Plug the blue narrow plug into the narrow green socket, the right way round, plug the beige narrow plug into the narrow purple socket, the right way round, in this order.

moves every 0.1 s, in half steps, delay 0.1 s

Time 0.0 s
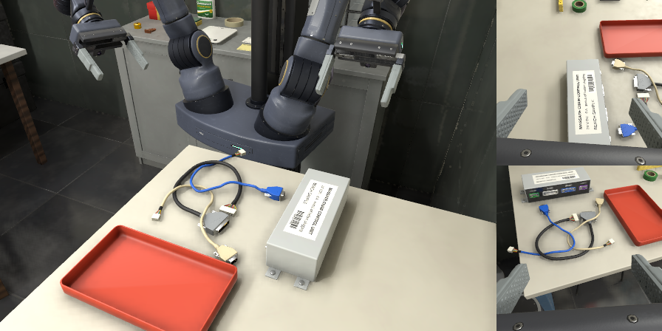C536 R428589463559557443437489424110e422531565 L543582414464566434414504551110e560535531

hold
R502500501 L488512506502506494500
L469530511507512485500
L459540514508518476500
R499498502 L459540514511522473491
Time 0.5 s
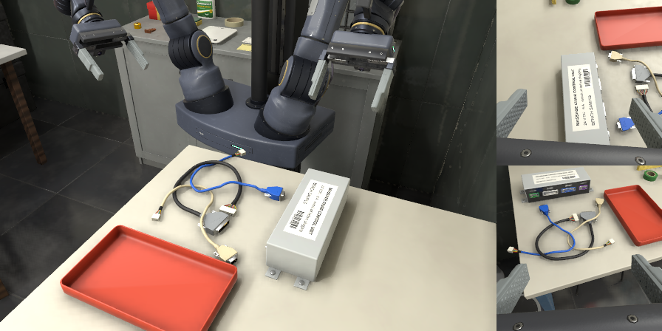C536 R428589463559557443437489424110e422531565 L539586416465570438418509557110e560535530

L465536513511522473500
L467534513511522473482
L469532514511522473500
L470530512511522473491
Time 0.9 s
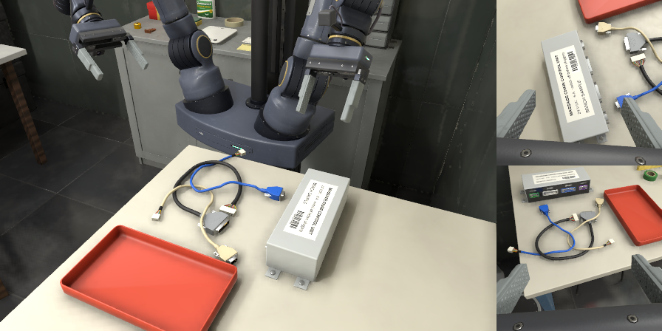C536 R428589463559557443437489424110e422531565 L531594418471581449432520570092e558533525

L473530512512522471500
R502500501 L476528512512522471491
L476526512511522473500
L476526512511522473490
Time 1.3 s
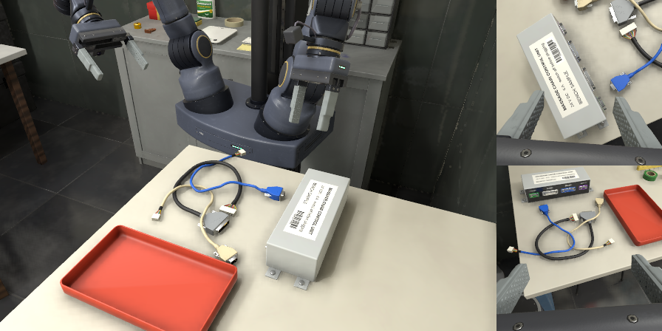C536 R428589463559557443437489424110e422531565 L525600420482590460449526582074e557531518

L477526510511522473500
L477526510511522473491
L479528511511522473500
L480528510511522473491
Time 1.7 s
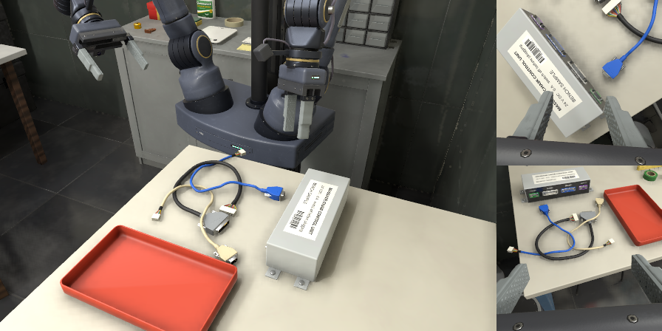C536 R428589463559557443437489424110e422531565 L520606422495595470469527591055e557529509

L480528510511522473500
L480526510511522473500
L481528511511522473500
L481528508511522473500
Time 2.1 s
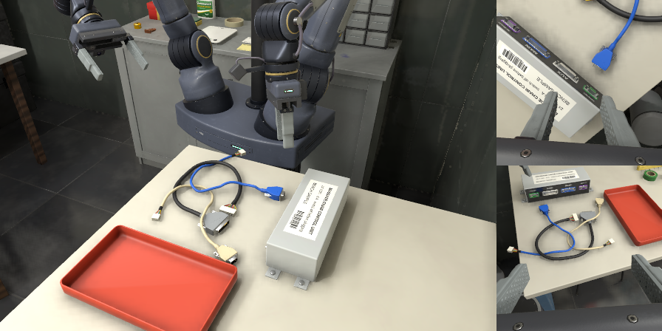C536 R428589463559557443437489424110e422531565 L516612424511597477489524596046e558529495

L481530508511522473500
L481532508511522473500
L483534509511522473500
L483536509511522473500
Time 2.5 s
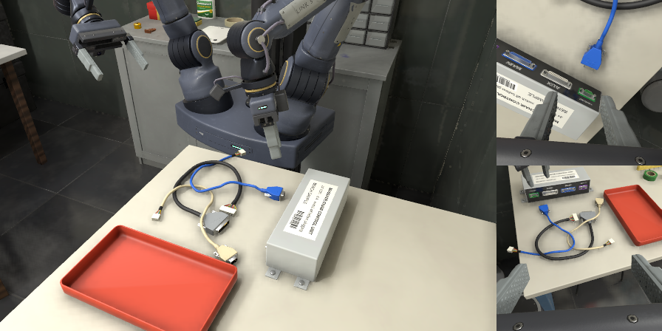C536 R428589463559557443437489424110e422531565 L512619426527595482510516598046e558533478

L483542509511522473500
L484548508511522473500
L485552506508518476500
L486552505506514482500
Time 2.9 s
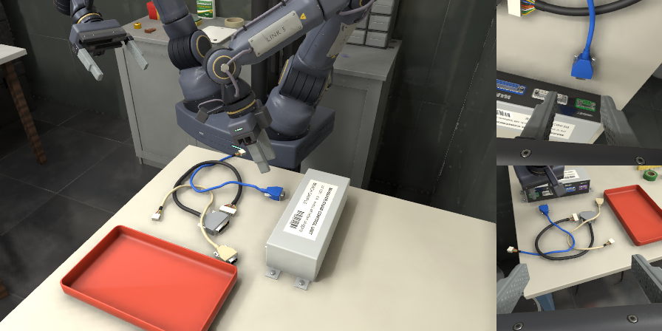C536 R428589463559557443437489424110e422531566 L508629427542589484527505596046e551539459

L491540506504508488500
hold
hold
hold
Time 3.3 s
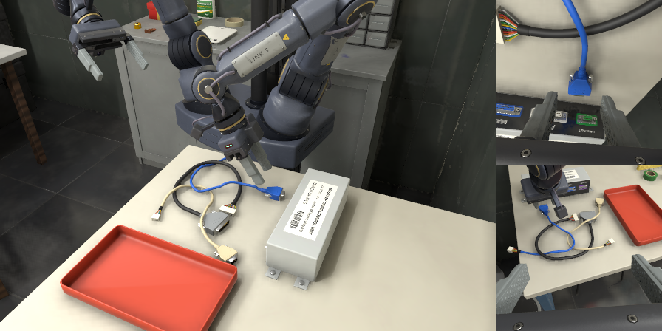C536 R428589463559557443437489424110e422531566 L506635427548586484532500595046e544545449

hold
hold
L502498501
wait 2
L503502502
L507518500
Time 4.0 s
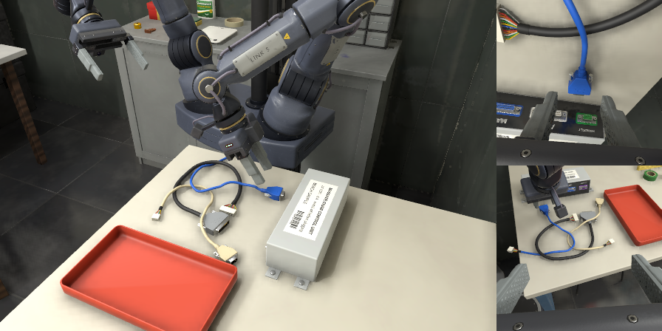C536 R428589463559557443437489424110e422531566 L506635427548586484532500595046e544545450

L510536500
L510542500502500501500
L508536499
L507528498e501516483
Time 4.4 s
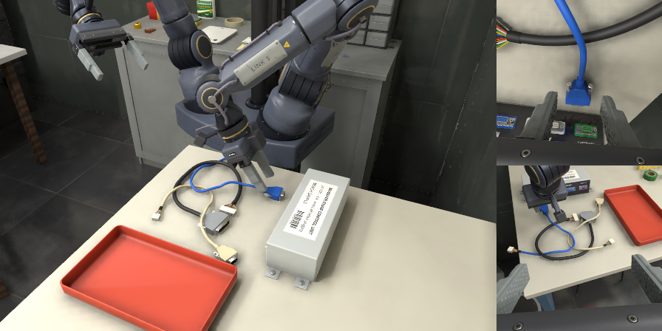C536 R428589463559557443437489424110e422531566 L508641427548586484532500595046e544547447

L506520499e501514486
L503510502
hold
hold
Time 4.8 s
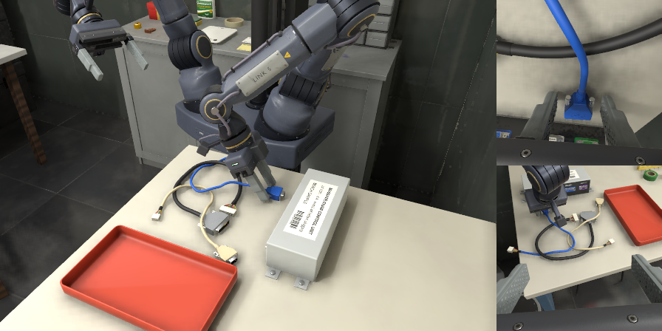C536 R428589463559557443437489424110e422532566 L509646427548587484532500595046e544549445

L500498500500500500460
L500498500500500500460
L502498501500500500460
hold
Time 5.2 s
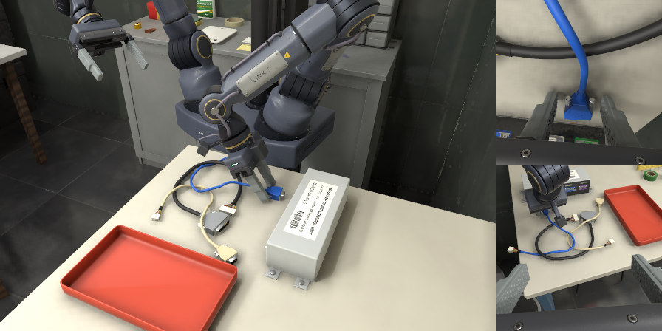C536 R428589463559557443437489424110e422532566 L509646427548587484532500595046e544549445

L500500503499500502460
L500500503499500502470
hold
hold
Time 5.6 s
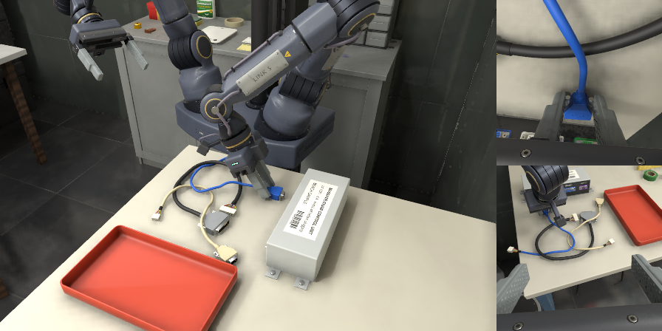C536 R428589463559557443437489424110e422532566 L509646427547587484532500595029e544549445

L502500501500500500500
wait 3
L502484501500502500500
L505468504500506500500
L515464514500512497500
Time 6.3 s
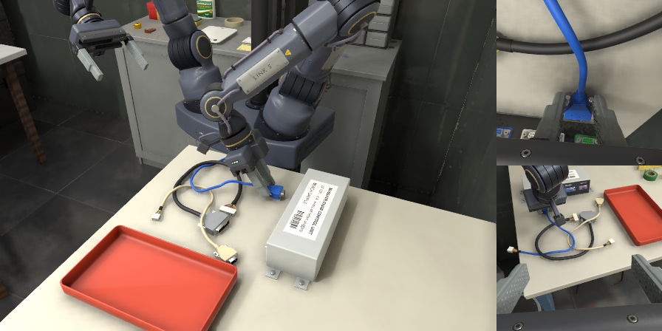C536 R428589463559557443437489424110e422532566 L509644427547587484533500594029e544548446

L527474521498516496500
L531488519500512497500
L527498511501506498500
L518500503
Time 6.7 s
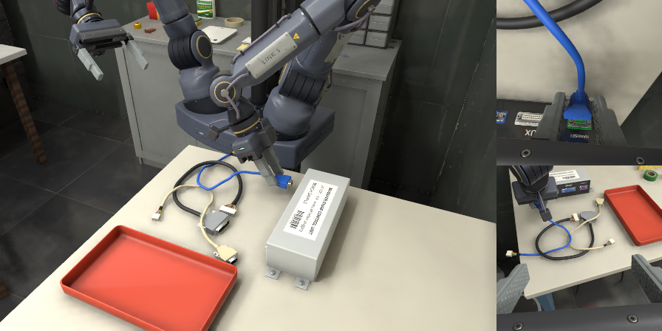C536 R428589463559557443437489423110e422532566 L514640430547586479541500591029e548543453

hold
hold
L500498503
hold
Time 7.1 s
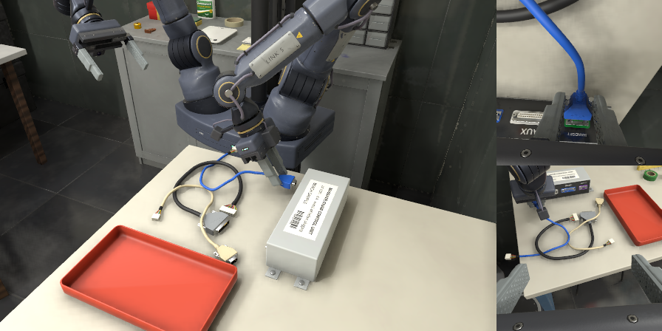C536 R428589463559557443437489424110e422532565 L516640430547586479542499591029e549542454

hold
L506500499499502502500
L510502500
L511500499500500503500
L508500499
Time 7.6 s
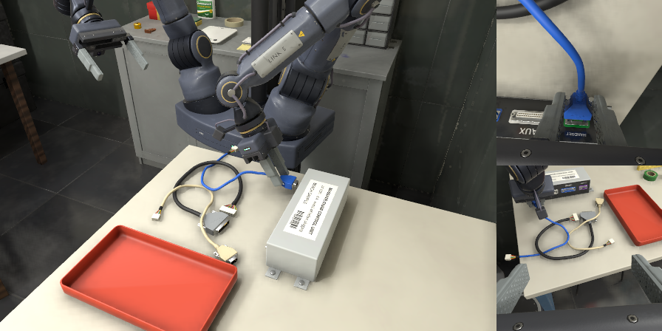C536 R428589463559557443437489424110e422532566 L517640430546586478543500591029e550542455

L506500499
hold
hold
hold
L502498501
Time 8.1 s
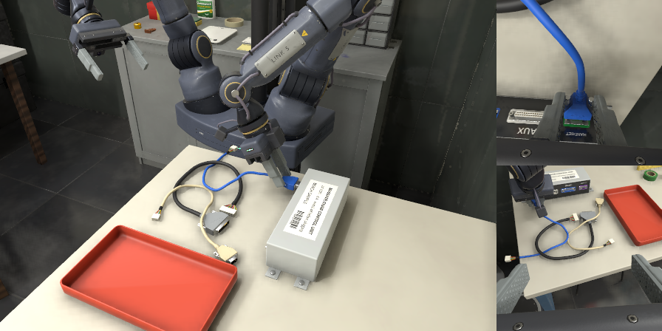C536 R428589463559557443437489424110e422532566 L518640429546586479542500591029e551542456

L504496501
L508498499
L510498497
L514498495
